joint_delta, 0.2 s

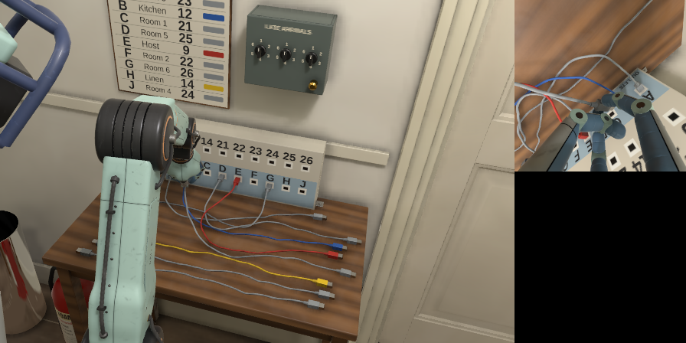R joints -11 6 107 0 28 -7, 535 109 96, 44 12 -89, 85 27 46, 19, tips 0 26 111, 13 3 143, -13 3 143. Torso joints 83. Base. Camera -409 -289 843, 80 17 -57, 24 -97 6

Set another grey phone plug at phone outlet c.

R496544449373510720485t500500500i486497493m515499493 B500500500
